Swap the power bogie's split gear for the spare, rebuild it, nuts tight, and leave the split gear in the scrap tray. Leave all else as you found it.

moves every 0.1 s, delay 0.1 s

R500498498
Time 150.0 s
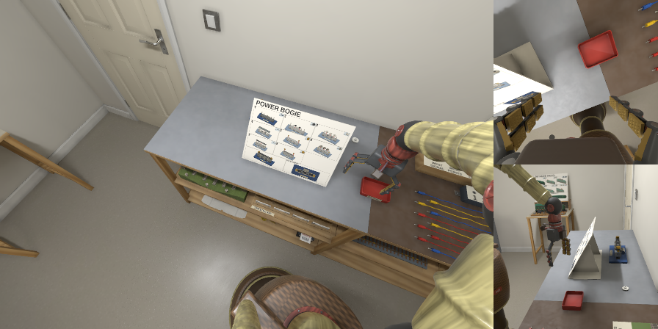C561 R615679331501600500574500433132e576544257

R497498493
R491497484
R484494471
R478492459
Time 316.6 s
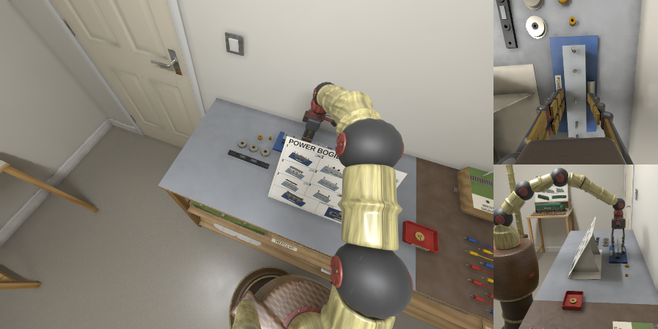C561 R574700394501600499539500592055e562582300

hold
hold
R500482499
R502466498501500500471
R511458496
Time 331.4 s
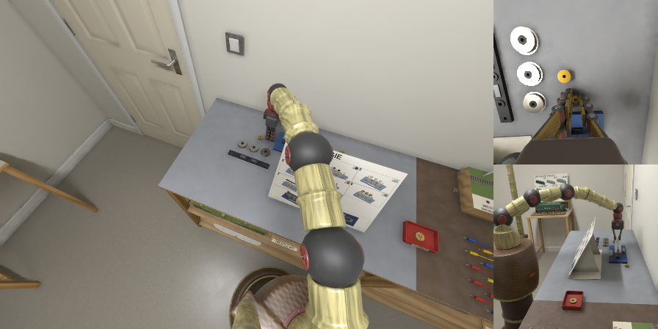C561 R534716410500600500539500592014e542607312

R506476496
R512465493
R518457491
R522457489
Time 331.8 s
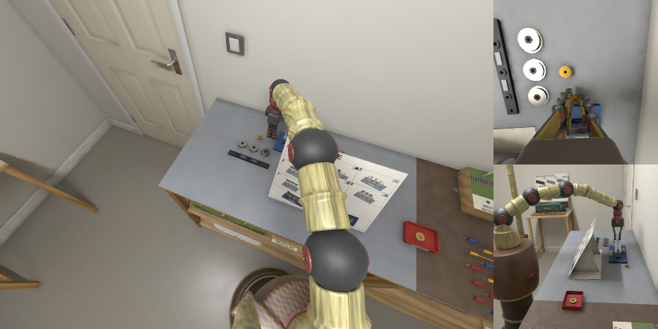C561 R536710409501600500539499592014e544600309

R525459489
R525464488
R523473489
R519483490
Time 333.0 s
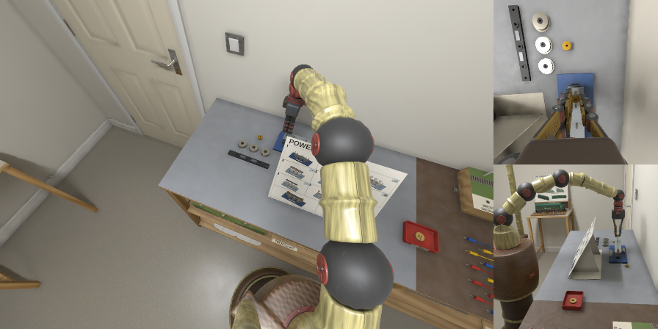C561 R552690403501600500539500592014e551584303

R500501498
R500505498
R500507498
R500505498
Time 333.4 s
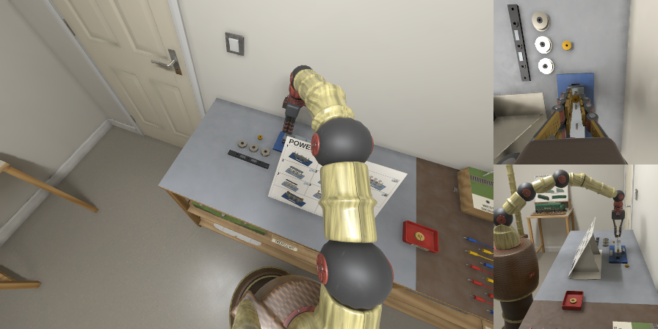C561 R552691403501600500539500592014e551585303

hold
hold
hold
R500503498
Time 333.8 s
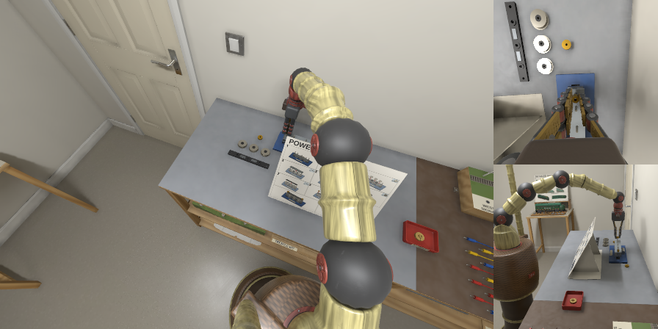C561 R552693403501600500539500592014e551586304

R500508498
R500512498
R501512498500500500515
R501508498
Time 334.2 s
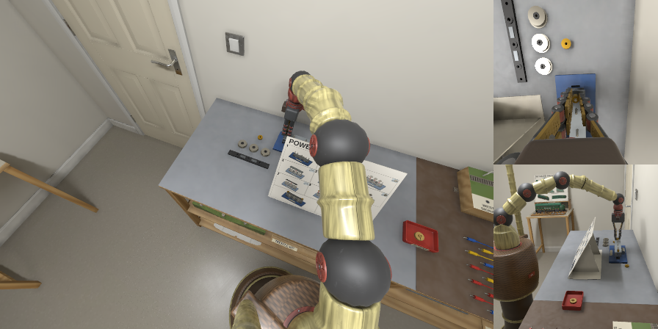C561 R552696403501600500539500592014e551587305

R501501498501500500517
hold
hold
hold
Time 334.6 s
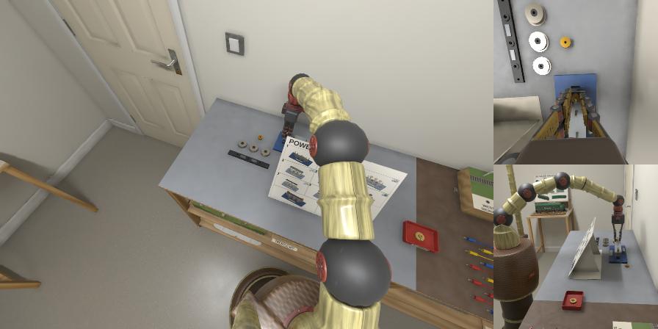C561 R553699403501600500539500592018e552588305

R499498499
hold
hold
hold
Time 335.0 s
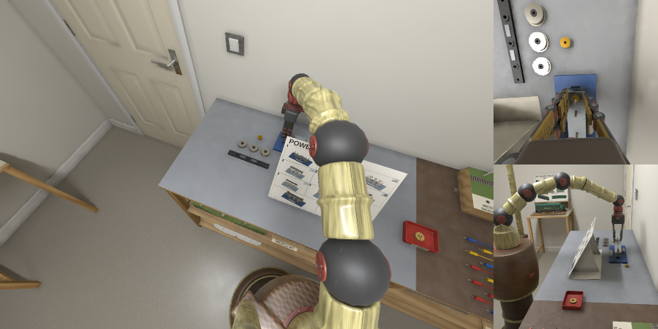C561 R552699403501600500539500592031e551588305

R500491498
R500483498500500500527
R500476498
R498475498
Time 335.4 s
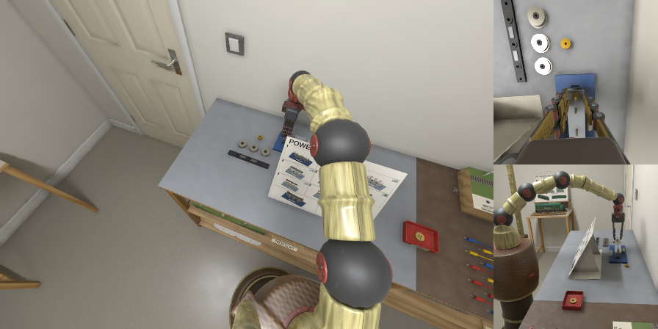C561 R552695403501600500539500592031e551587304

R489480498
R477489498
R464501497
R455508497
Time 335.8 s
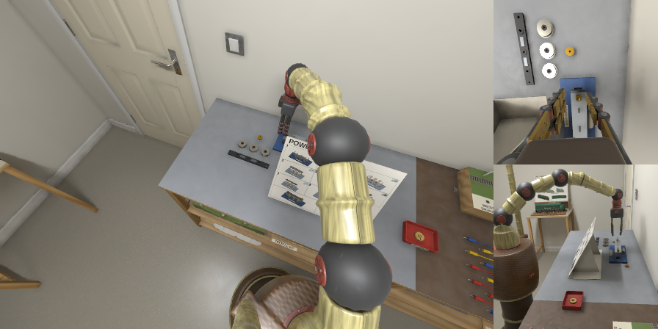C561 R546689403501600500539500592048e549583303

R452512497
R452513497
R453514497
R453515496
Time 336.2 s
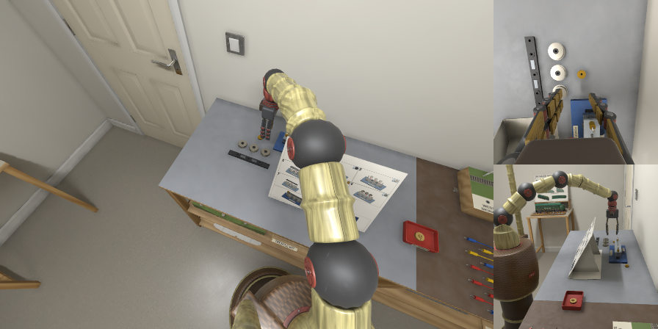C561 R526694402501600500539500592058e540586303

R453516496
R454517497
R459518497
R466518497
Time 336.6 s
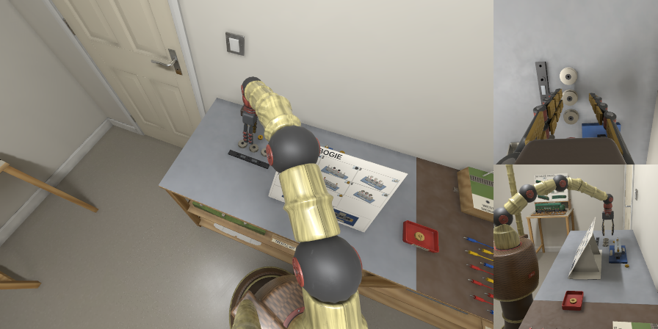C561 R507702401501600500539500592058e530593305

R478515497
R489511497
R496504498
R499500498
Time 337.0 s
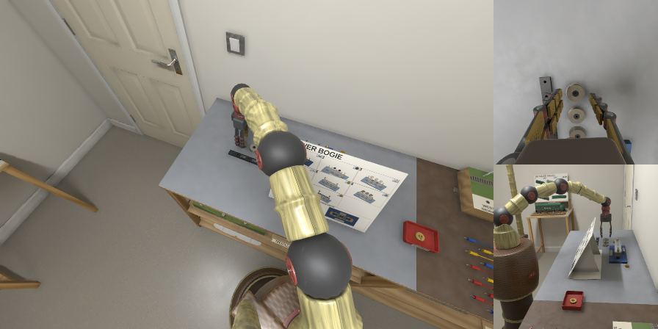C561 R499708401501600500539500592058e524598306

hold
hold
R500504499
R500509499
R500511498
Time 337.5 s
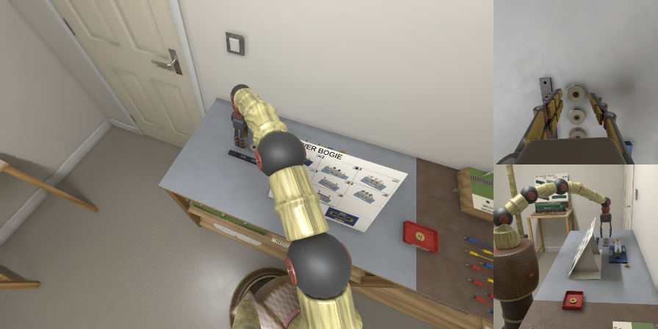C561 R498710401501600500539500592058e524599306

R500508499500500500477
R501505498
R501503497
hold
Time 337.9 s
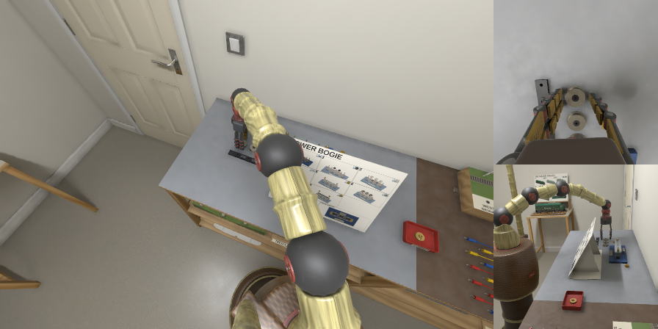C561 R498714401501600500539500592058e524603307

hold
hold
R500498499500500500486
hold
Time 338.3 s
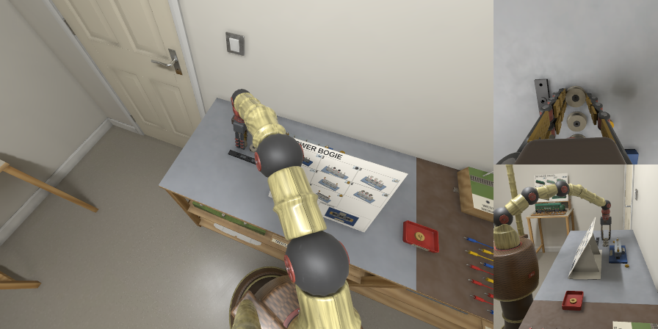C561 R499715401501600500539500592043e524602307

hold
hold
hold
hold
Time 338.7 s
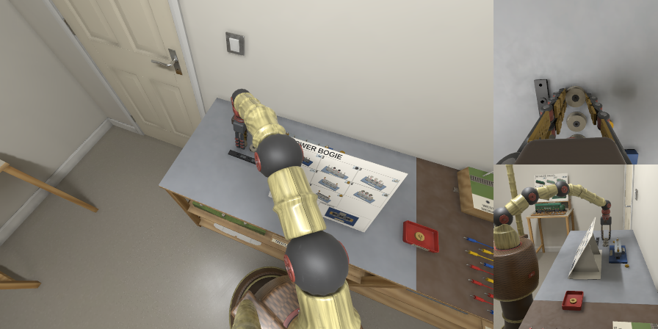C561 R498715401501600500539500592042e524603307

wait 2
R500495498
R502489498
R510477498
R520468497
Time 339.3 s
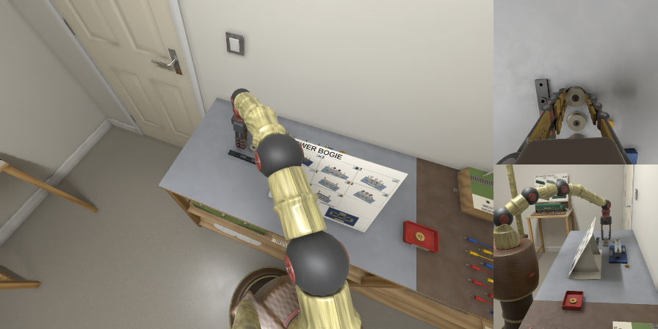C561 R499714401501600500539500592042e524602307

R532465497
R540468496500500500500
R545473497
R546476497
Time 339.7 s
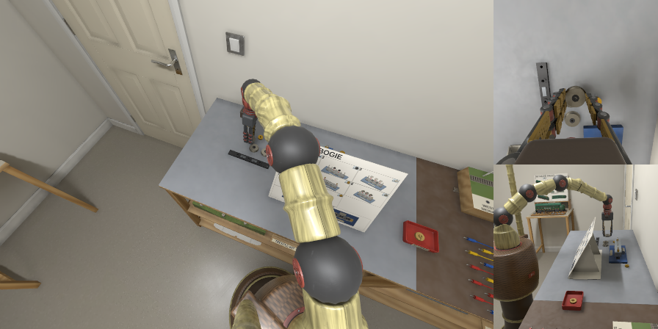C561 R508703401500600500539500592042e531591304

R547478497
R546478497
R547478497
R548479496
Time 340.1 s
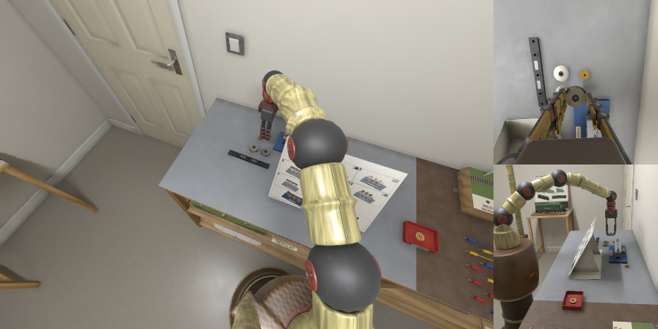C561 R527694400500600500539500592042e541584302

R549481496
R548486496
R544495497
R537504498
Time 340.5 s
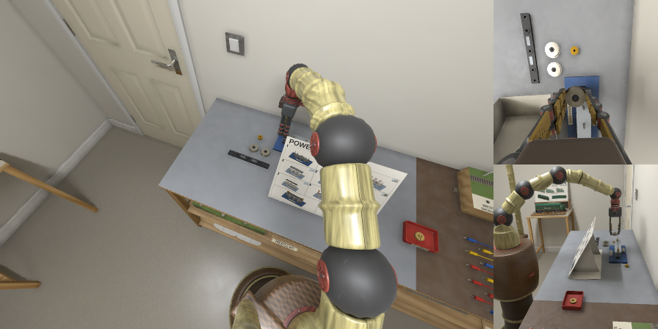C561 R547687400500600500539500592042e550579300

R524512498
R511512498
R502508497
R500502497
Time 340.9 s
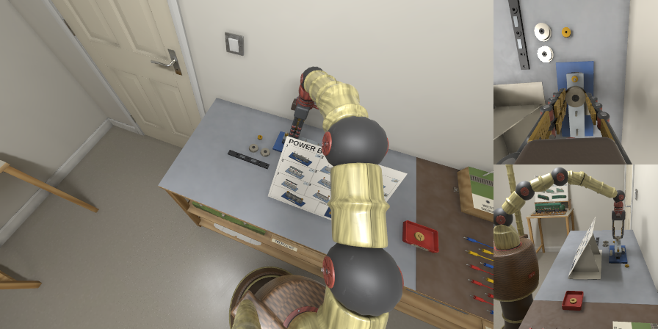C561 R561690399500600500539500592042e555581301

R500499498
hold
R500498499
hold
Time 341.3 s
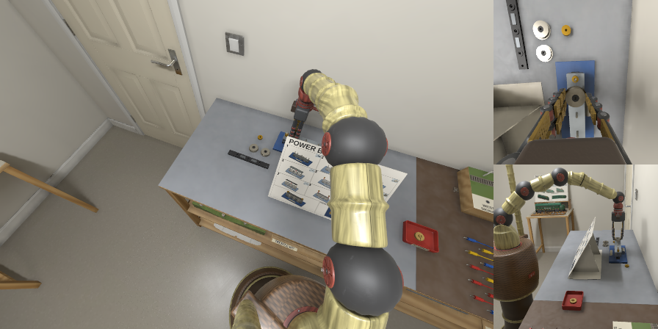C561 R561692399501600500539500592042e556582301

hold
hold
R500499498
R500501498
R500505498
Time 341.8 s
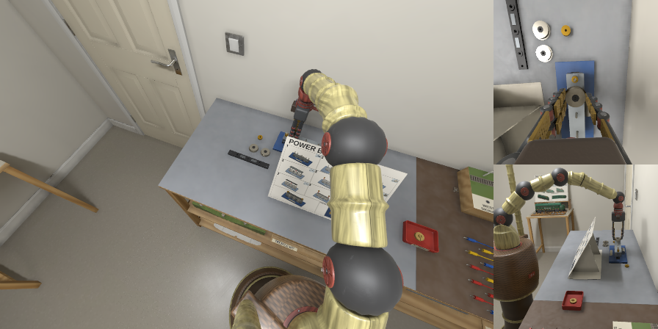C561 R561692399501600500539500592042e555582301

R500507499
hold
R500500498
R500497498501500500500
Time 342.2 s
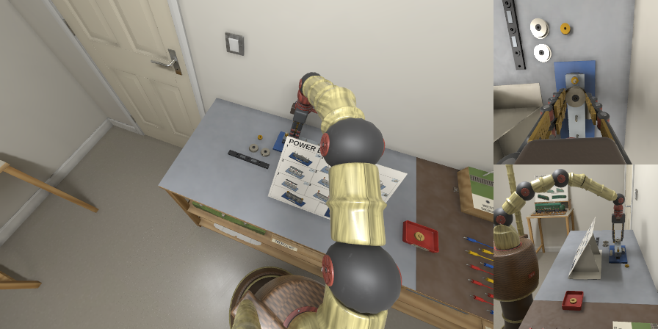C561 R561695399501600499539500592042e555584302

hold
hold
R500503498
R500508498500500500515
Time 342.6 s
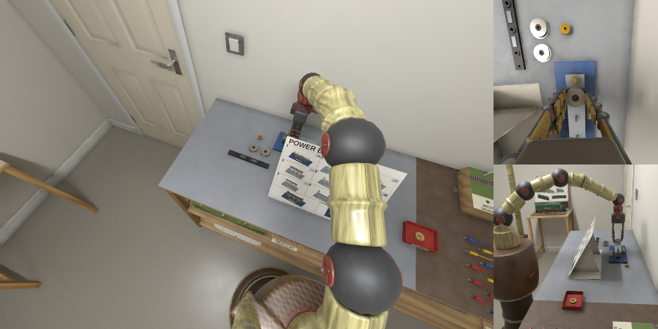C561 R561695399501600500539500592042e555583302

R500508498
R500502499500500500517
hold
hold
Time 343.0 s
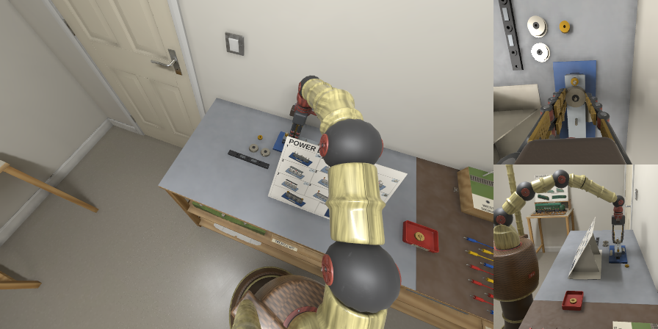C561 R561698399501600500539500592042e556585303

hold
hold
hold
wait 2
R500486498
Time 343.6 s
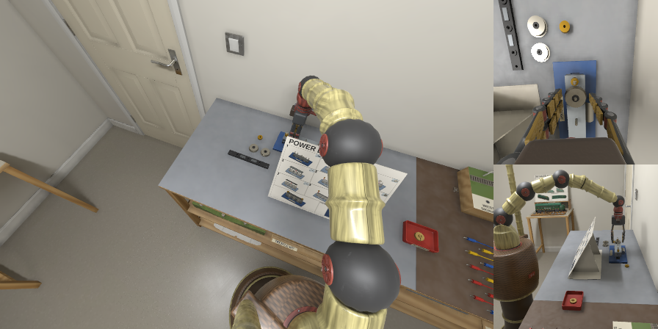C561 R561698399501600500539500592059e556585303

R498474498
R487467497
R473472495
R459487495
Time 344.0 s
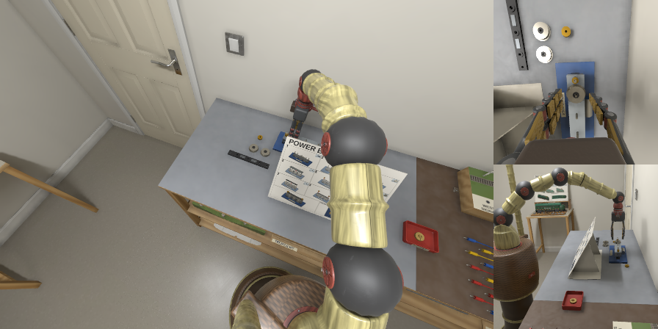C561 R559690399501600500539500592059e554581300

R450503495
R446516494
R447519494
R449522493
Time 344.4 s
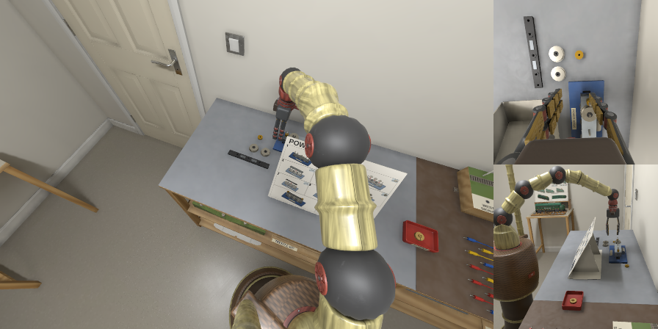C561 R540690398501600500539500592059e545580300

R451524493
R456526494
R464527495
R477524496
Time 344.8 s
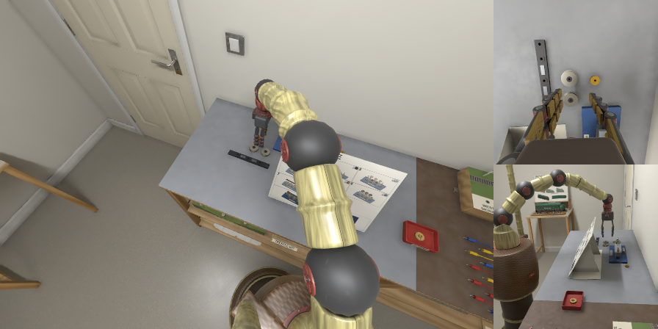C561 R521699396501600500539500592059e535585301

R489516498
R497507498
hold
R500498498
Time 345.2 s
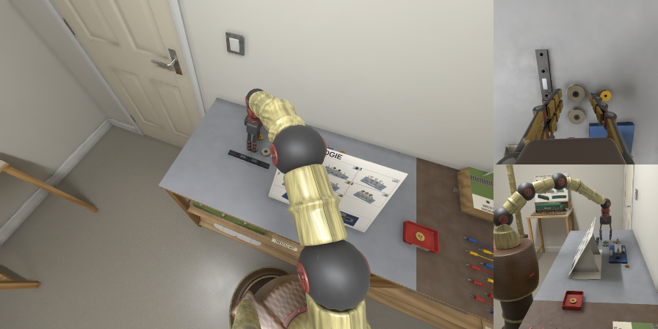C561 R513709395501600500539500592059e531590303

hold
R500499499
R500503499
R500508499
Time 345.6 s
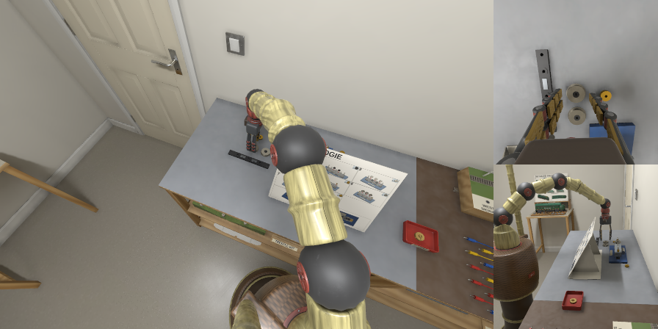C561 R513709395501600500539500592059e531590303

R500511498
R500510498500500500476
R500506498
hold
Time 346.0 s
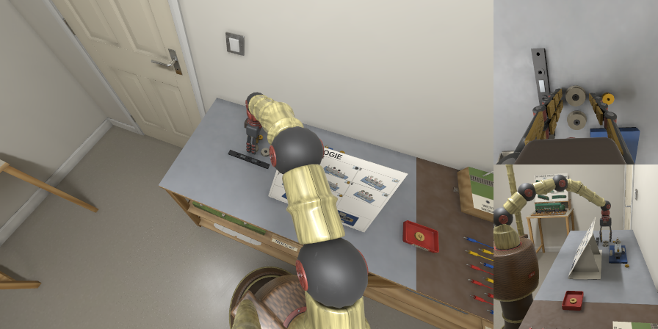C561 R513714395501600500539500592059e531593304

R501499498
R501498498501500500476
hold
R500498499500500500500
